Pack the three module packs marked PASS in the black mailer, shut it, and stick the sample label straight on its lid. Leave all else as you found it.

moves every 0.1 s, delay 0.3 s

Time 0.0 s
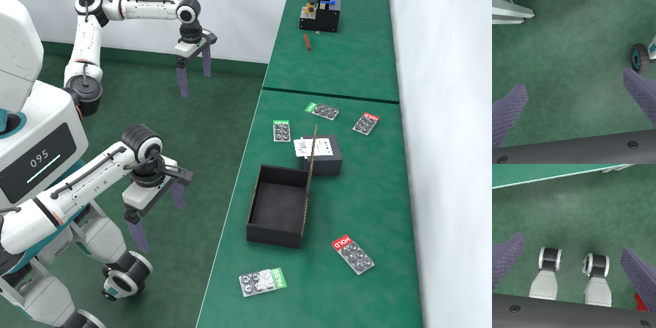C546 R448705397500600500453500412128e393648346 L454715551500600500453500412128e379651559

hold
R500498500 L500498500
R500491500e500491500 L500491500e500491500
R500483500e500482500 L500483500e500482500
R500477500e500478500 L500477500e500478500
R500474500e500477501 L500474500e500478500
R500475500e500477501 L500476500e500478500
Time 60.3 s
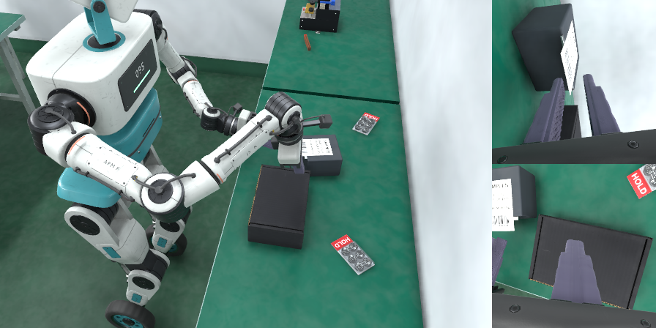C546 R532704442523594524488528405000e458664385 L534732494595515471516401500026e435721580

L504500500
hold
hold
hold
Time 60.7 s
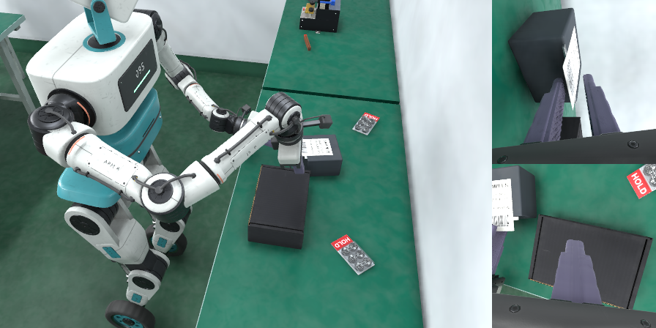C546 R532704442523594524488528405000e458664385 L539732495595515471516401500024e435722578

hold
L500500500
hold
hold
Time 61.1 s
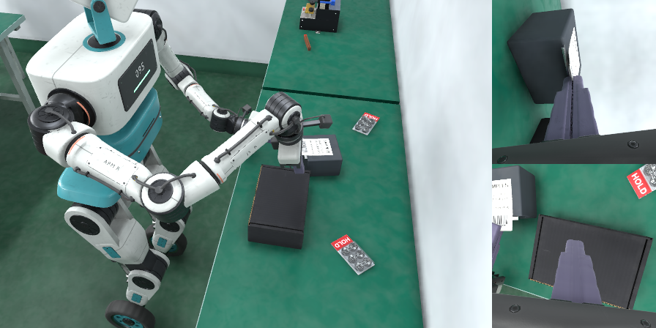C546 R532704442523594524488528405000e458664385 L539732495595515471516401501000e435722578

L498498500500500500500
L495496500e492503497
L491489499e487505496
L489480498e487505495
L486474492500501500500e487506490
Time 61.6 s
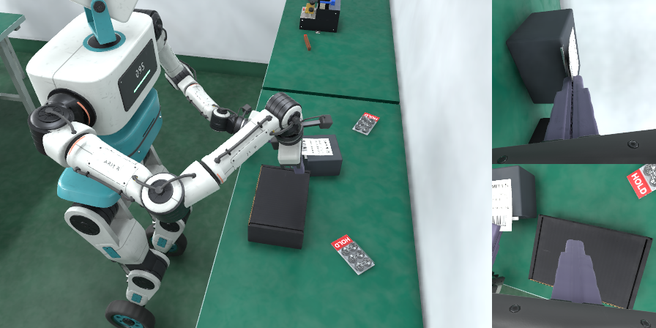C546 R532704442523594524488528405000e458664385 L538731495594515471516401501000e433722577

L484471485500502500500e488509484
L482477473500503500500
L481487462500505500500
L479494454500507499500e501508475
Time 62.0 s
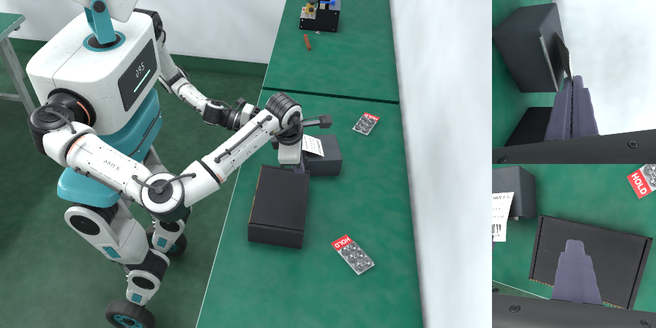C546 R532704442523594524488528405000e458664385 L532721491594515469516401500000e428725573

L478499450500507499500e501507473
L476501447500508500500e500507470
L476500446500508500500e500506469
L478500452500507500500e500504472
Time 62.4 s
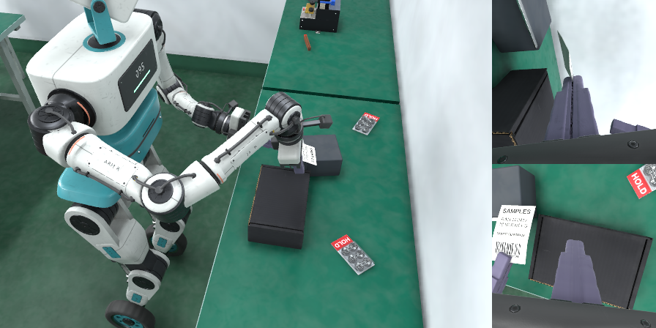C546 R532704442523594524488527405000e458664385 L523717472591515461516401499000e428729561

L481500460500506500500e507501480
L486501471500505500500e515499491
L492501482e512499495
L497501492500502501500e504500498
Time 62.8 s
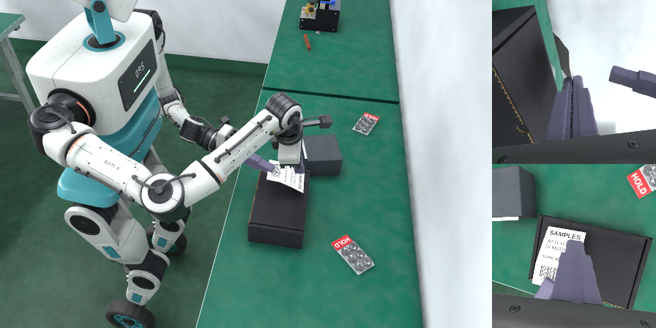C546 R532704442523594524488527405000e458664385 L514717450587515452515401497000e429731549

L499500498e501500501
hold
hold
L500504500
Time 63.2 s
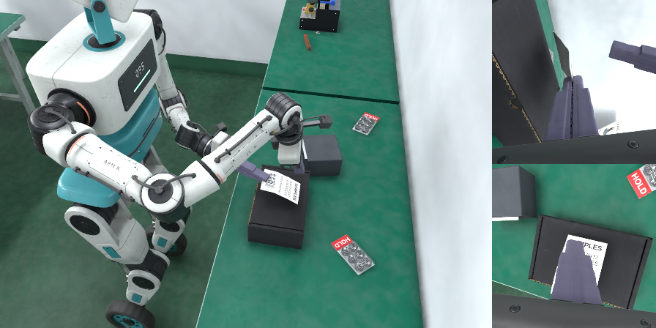C546 R532704442523594524488528405000e457664385 L511717446585516450516401497000e432731547

R500501500 L500508500500499500500
R500508500 L500515500500498500500e500500502
R499518500 L499519500499498500500e506499505
R499533499 L500521500e503500504
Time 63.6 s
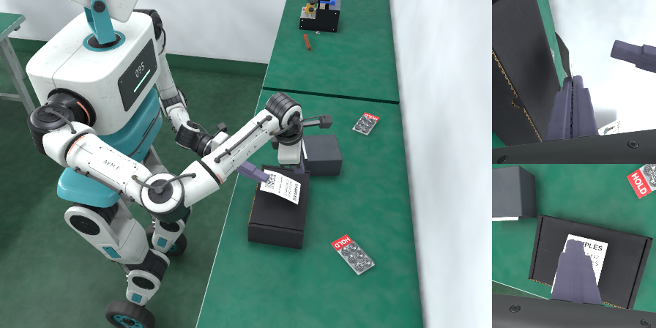C546 R532704442523594524488528405000e457664385 L511719446585516450516401496000e431731547

R498544500 L500519500500499500500e498500502
R498544500 L499514500
R499537500 L499508500
R499529500
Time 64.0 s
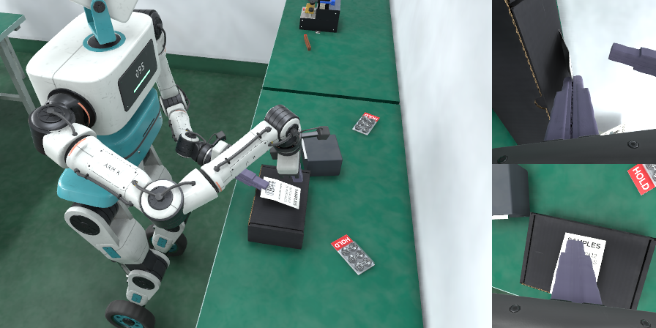C546 R532718442523594524488527405000e456671384 L511728446587515452516401498000e432731549

R499521500
R500513499
R500507500
R500505500
